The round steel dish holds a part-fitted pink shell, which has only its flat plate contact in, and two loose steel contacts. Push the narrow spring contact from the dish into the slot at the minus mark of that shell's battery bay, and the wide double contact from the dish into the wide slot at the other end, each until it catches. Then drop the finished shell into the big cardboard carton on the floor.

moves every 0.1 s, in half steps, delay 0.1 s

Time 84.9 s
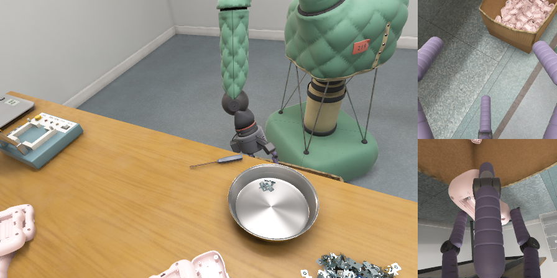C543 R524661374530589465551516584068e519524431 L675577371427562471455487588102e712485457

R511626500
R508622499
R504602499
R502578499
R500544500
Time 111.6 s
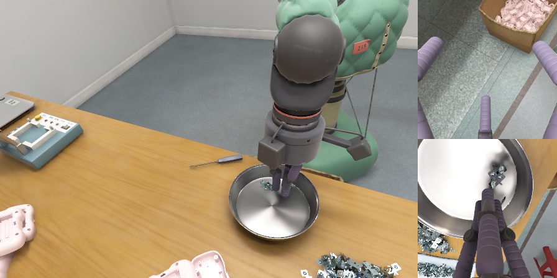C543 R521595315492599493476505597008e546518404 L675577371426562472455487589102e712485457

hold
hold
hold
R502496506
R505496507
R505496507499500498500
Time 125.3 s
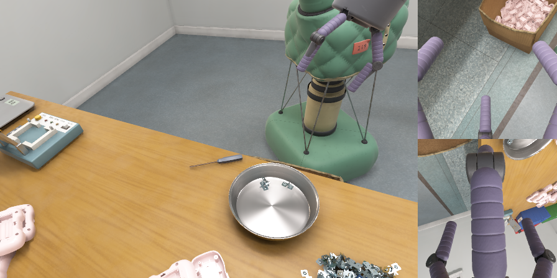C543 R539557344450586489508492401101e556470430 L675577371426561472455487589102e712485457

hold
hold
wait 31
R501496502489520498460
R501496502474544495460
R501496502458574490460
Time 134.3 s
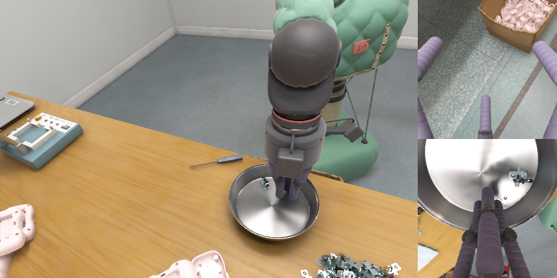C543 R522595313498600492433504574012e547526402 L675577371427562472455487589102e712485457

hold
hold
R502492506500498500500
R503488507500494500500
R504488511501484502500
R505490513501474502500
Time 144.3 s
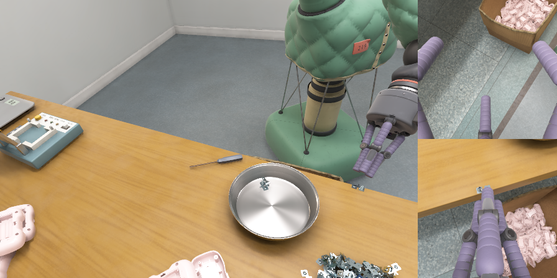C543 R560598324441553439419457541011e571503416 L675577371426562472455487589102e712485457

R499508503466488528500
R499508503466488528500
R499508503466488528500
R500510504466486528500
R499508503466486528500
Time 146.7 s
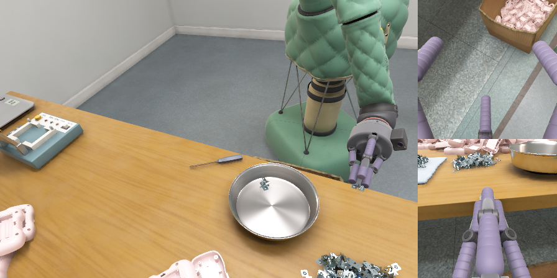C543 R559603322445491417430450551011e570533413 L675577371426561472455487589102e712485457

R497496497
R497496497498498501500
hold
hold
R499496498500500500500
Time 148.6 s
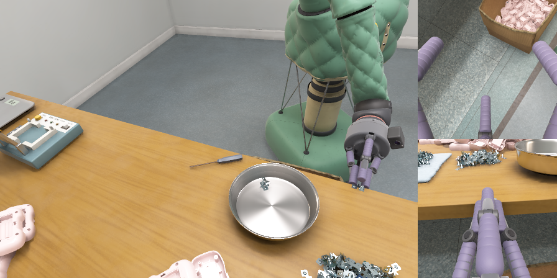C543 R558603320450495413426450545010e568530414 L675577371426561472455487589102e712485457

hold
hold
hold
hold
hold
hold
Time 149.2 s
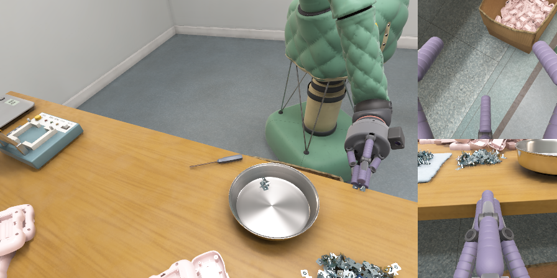C543 R558603320451496413426450545004e568530414 L675577371426561472455487589102e712485457

R498488501
R498480501
R498474501502502499500
R496474500507504495500
R493476498515508490500
R490476497523512483500
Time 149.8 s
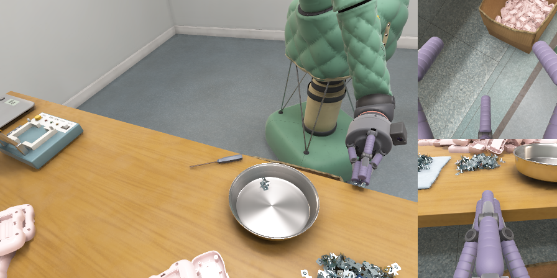C543 R557599320449498414426450545004e567527414 L675577371426561472455487589102e712485457

R486472497528518479500
R484470497532520477500
R484472497536520476500
R482472496537518473500
R478472498536514472500
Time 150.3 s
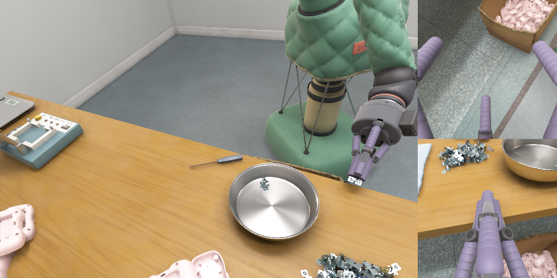C543 R554594319441525424424452543004e568512416 L675577371426561472455487589102e712485457

R474472499536510470500
R471472502535508468500
R469472503535508468500
R467472502535508468500
R468472501535506468500
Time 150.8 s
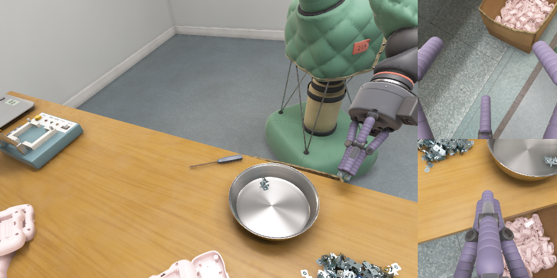C543 R548589319445556439417459538003e564497418 L675577371426561472455487589102e712485457

R467472502535506468500
R467474504535506468500
R465480502535504468500
R460484500534502466500
R455492500534500466500
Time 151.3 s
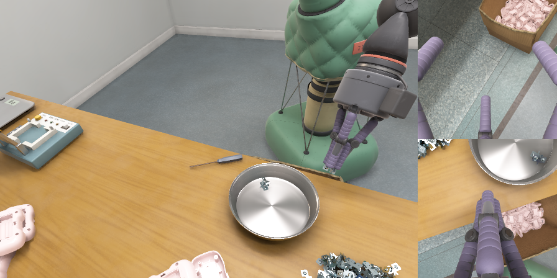C543 R541585319459581459410470532003e557489418 L675577371426561471455487589102e712485457

R451496499532498465500
R450500497532496465500
R450500497532496465500
R452498497532496467500
R454500498531496467500
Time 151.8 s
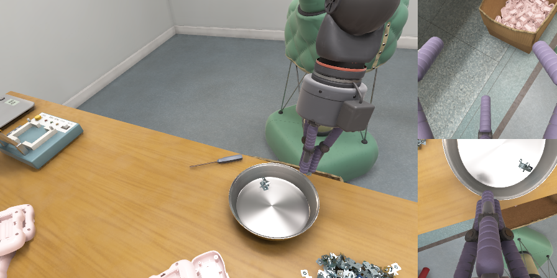C543 R530585318482596480404487526003e549494413 L675577371427562471455488588102e712485457

R464508501526496473500
R474518503520498480500
R486528507515498488500
R495532508511500494500
R499530509
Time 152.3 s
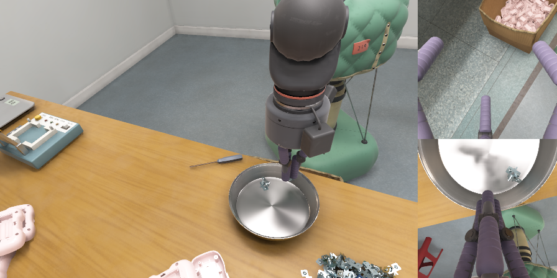C543 R523588317499600497403500523004e546516404 L675577371427562471455487588102e712485457

R501522508
R502516506
R502510506
R502508506
hold
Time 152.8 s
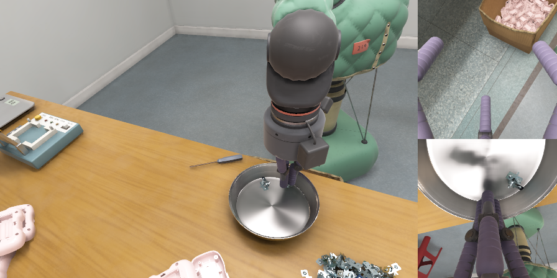C543 R523594318500600499403500523004e547523403 L675577371427562472455487589102e712485457

hold
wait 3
R504494505
R505494507
hold
hold
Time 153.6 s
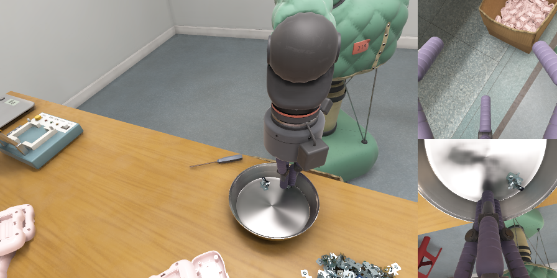C543 R523594318500600499403500523004e546522403 L675577371427562472455487589102e712485457

hold
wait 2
R504498505
R505500507502500499500
R505500509
R505500507
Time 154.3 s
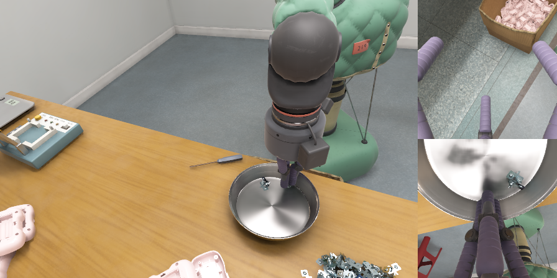C543 R523594318500600499403500523003e546521403 L675577371427562472455487589102e712485457

R505498507500498500500
hold
hold
hold
R502496506
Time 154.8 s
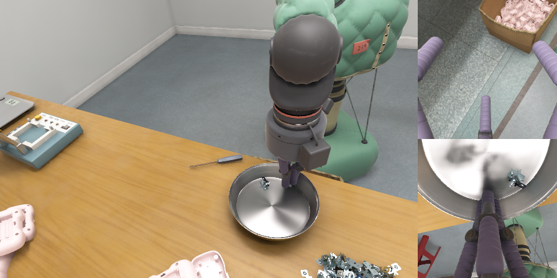C543 R524595319500600500402500522003e546521403 L675577371427562472455487589102e712485457

hold
hold
hold
R501496504500500500506
hold
hold
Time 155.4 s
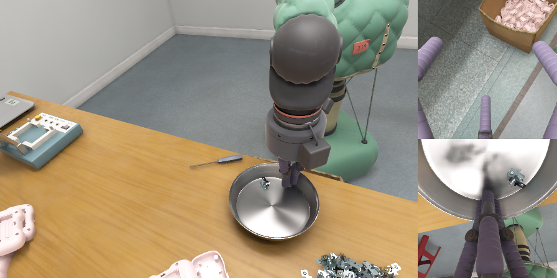C543 R524595319500600500402500522003e546521403 L675577371427562472455487589102e712485457

hold
hold
R504496505500500500496
hold
hold
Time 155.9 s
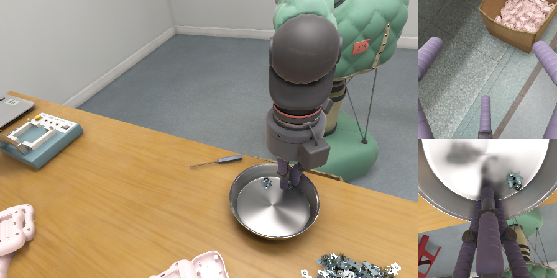C543 R524595319500600500403500522012e546521403 L675577371427562472455487589102e712485457

hold
R501496504500500500503
hold
hold
hold
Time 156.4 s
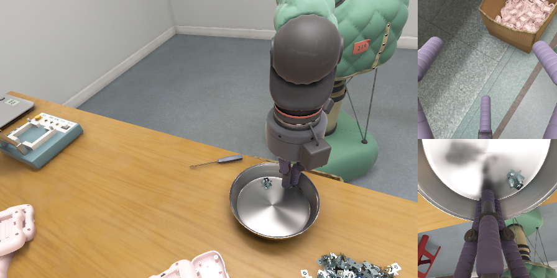C543 R524595319500600500402500522005e546521403 L675577371427562472455487589102e712485457

R500490504
R500484504498502501500
R499484503498508501500
R500486500498518501500
R497492499498528501500
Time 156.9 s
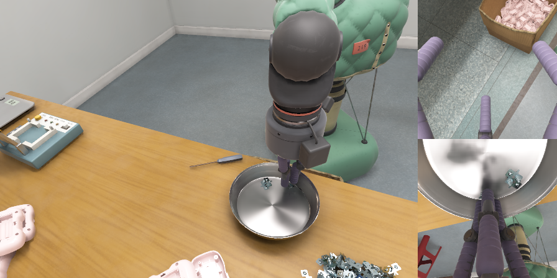C543 R524594319500600500403500524007e546520403 L675577371427562472455487589102e712485457

R496492495496538500500
R494492496496542500500
R495492498496546500500
R496494500496546501500
R497496499496546501500
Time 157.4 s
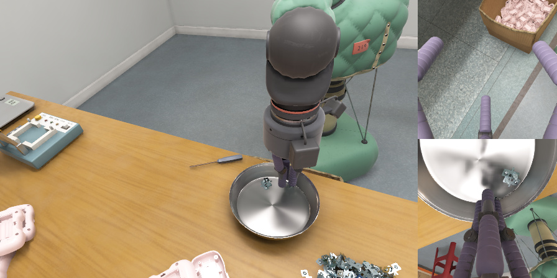C543 R523593317500600498412501548007e546521403 L675577371427562472455487589102e712485457

R498496501497546499500
R498496501497546499500
R496496501497546499500
R498496501497546499500
R498496501497546499500
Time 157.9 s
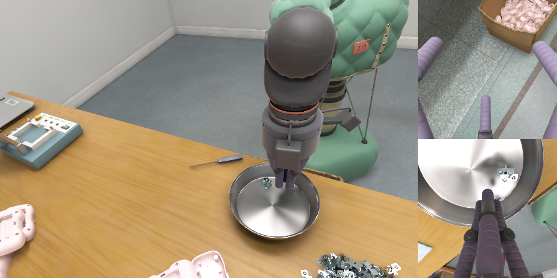C543 R522593316499600496434502575007e546522403 L675577371427562472455487589102e712485457

R498496501499546498500
R498496501499544498500
R499498503497544499500
R499496503498538501500
R500498504498530501500
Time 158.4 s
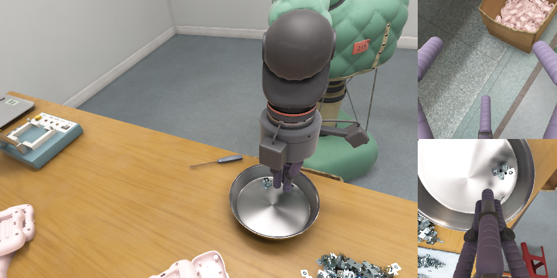C543 R521593316499600495463504593007e546524403 L675578371427562472455487589102e712485457

R501502502
R501508504
R501506504500502500500
hold
hold
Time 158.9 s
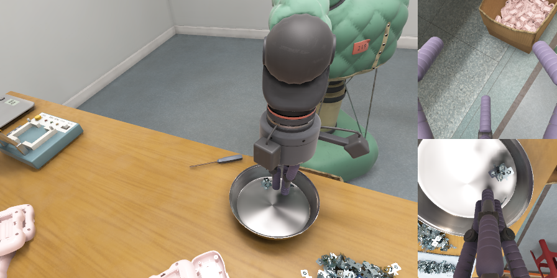C543 R521594315498600495476504597007e546525402 L675577371427562472455487589102e712485457

hold
hold
R503496507
R506496511
R509496512497500499500
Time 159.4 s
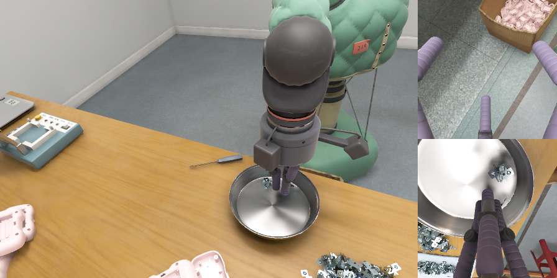C543 R521595315498600495476504597007e547526402 L675577371427562472455487589102e712485457

R511496513
hold
R507496508
R505496509
R505496509
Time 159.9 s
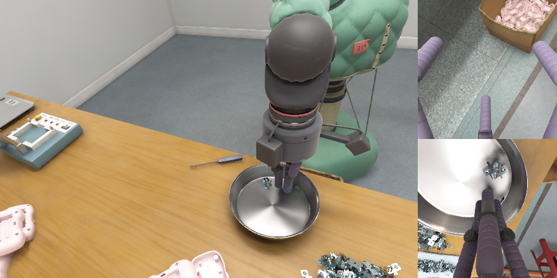C543 R522595317498600494476505597007e545519404 L675577371426562472455487589102e712485457

R505494509
R505494507
hold
hold
hold
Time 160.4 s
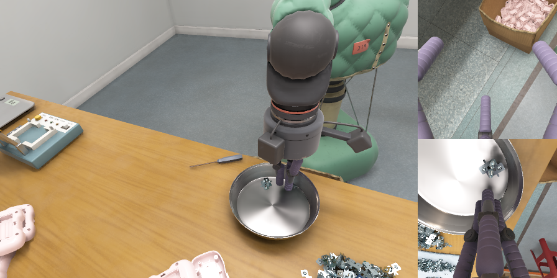C543 R523594318498600494476505597007e545517405 L675577371426562472455487589102e712485457

hold
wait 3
R501494504500498500504
R501490504500496500500
R501488504501488502500
R501490504501476502500
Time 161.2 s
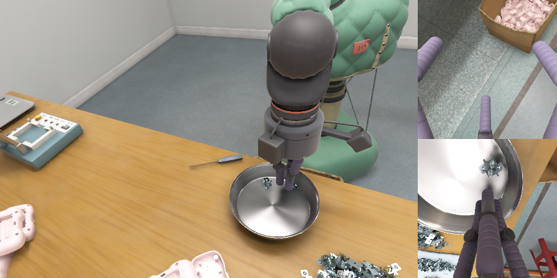C543 R523594318499600494475505597007e545517405 L675577371427562472455487589102e712485457

R503492503501466504500
R503494503501458504500
R505494502501456504500
R505494502501454504500
R506496504501454504500
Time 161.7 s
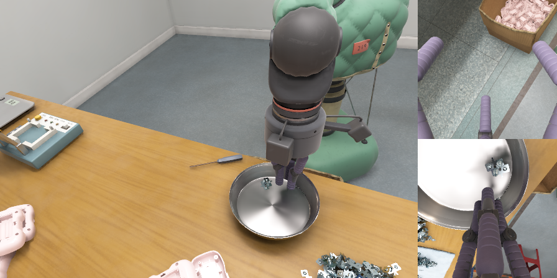C543 R523593318498600495453503588011e545516405 L675577371427562472455487589102e712485457

R506496504501454504500
R504496505501456504500
R503494503501456504500
R503494503501456504500
R505496502501454504500
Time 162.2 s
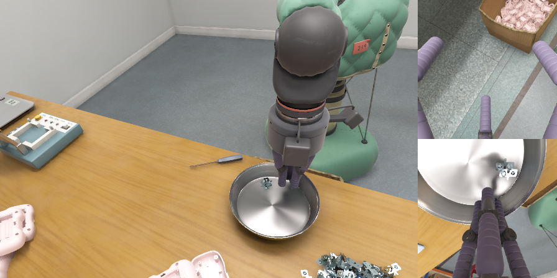C543 R524593318497600495426501567011e546516405 L675577371427562472455487589102e712485457

R506496504501456504500
R504496505501458504500
R504496505501468502500
R504498505501478502500
R503500503498488501500
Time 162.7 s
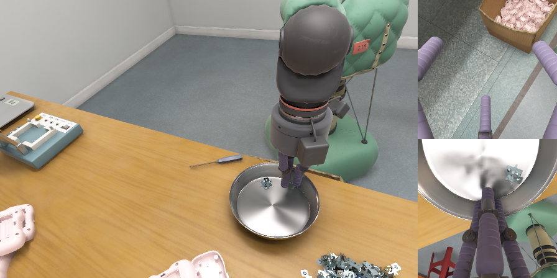C543 R524593318496600495409498541011e546515405 L675577371426562472455487589102e712485457

R503502503
R504504505
R504504505500500500500
R502502506
hold
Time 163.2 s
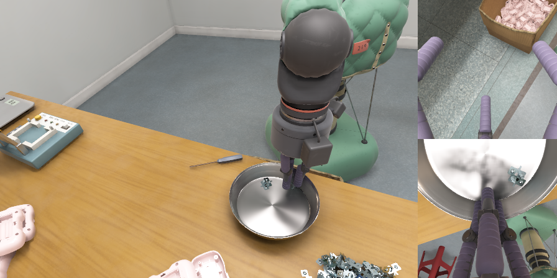C543 R525595318496600494407498536010e546514405 L675577371427562472455487589102e712485457

hold
hold
hold
R501496504500500500496
hold
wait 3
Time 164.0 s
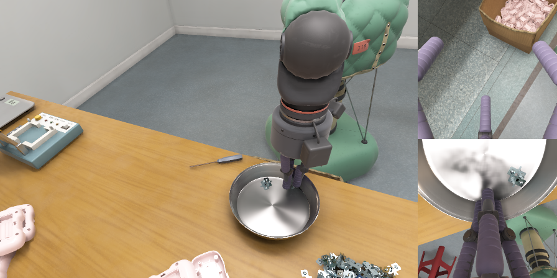C543 R525595318496600495407498536004e546514405 L675577371427562472455487589102e712485457

hold
hold
hold
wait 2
R501494502500498500500
R499494503500496500500
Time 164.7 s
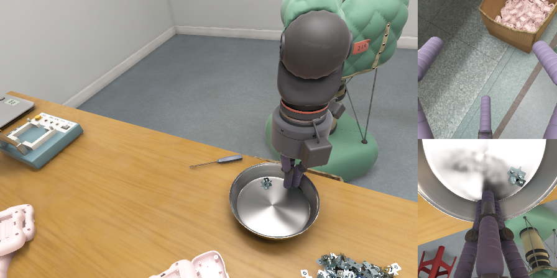C543 R525595318496600495407498536003e546514405 L675577371427562472455487589102e712485457

R497494503500488500500
R498496505500482500500
R496496506500476500500
R496496506500474500500
R496496506500476500500
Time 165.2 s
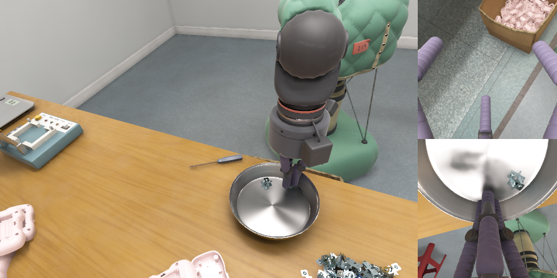C543 R524595318496600494403498525003e546514405 L675577371427562472455487589102e712485457

R498496505500480500500
hold
R501494504498494501500
hold
hold
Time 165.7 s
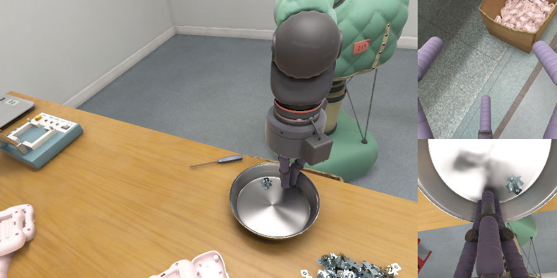C543 R523595319497600494401498514003e545514406 L675577371427562472455487589102e712485457

hold
hold
hold
R501498504
hold
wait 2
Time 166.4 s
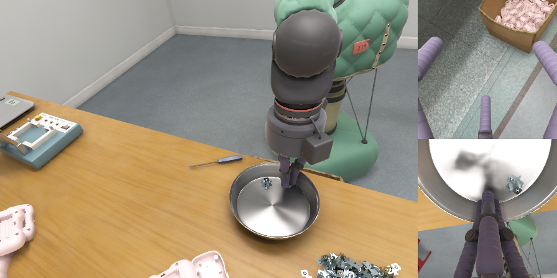C543 R523595319497600494401498514003e545513406 L675577371427562472455487589102e712485457

R501496504500500500503
hold
hold
hold
hold
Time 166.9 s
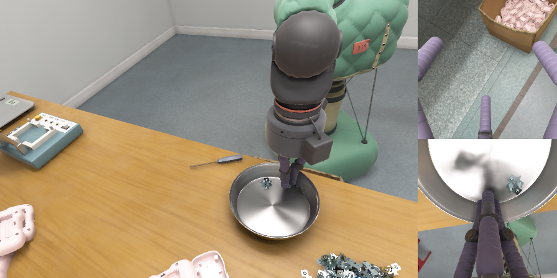C543 R523595319497600494401498514003e545513406 L675577371427562472455487589102e712485457

hold
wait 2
R501490502500500500492
R501486502
R497486497499504503500
R493488494496508506500
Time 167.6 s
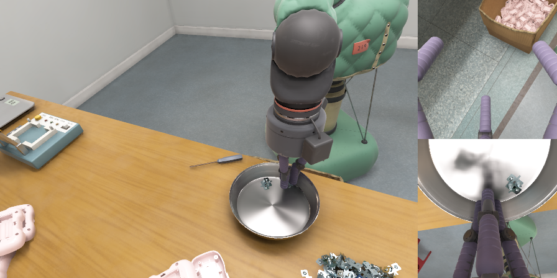C543 R523594319497600494401498514007e545513406 L675577371427562472455487589102e712485457

R493494494496510506500
R496498495
R498500501498504501500
hold
hold
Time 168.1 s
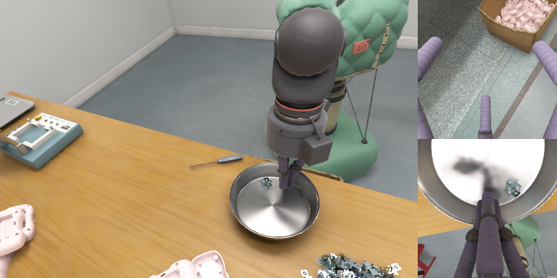C543 R522594317494600492402496519002e545514405 L675577371427562472455487589102e712485457

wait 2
R503496503
R503498503
R504500505
R504502505499500503500
hold
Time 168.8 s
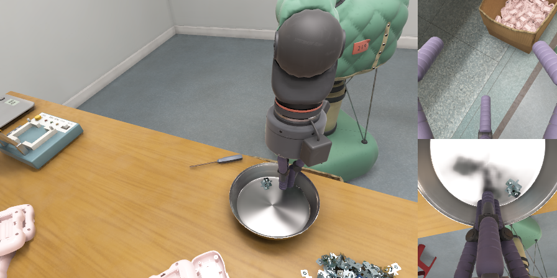C543 R522595317494600492402496519002e545513406 L675577371427562472455487589102e712485457

hold
R501496504
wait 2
R502496506499502498500
hold
R503496507
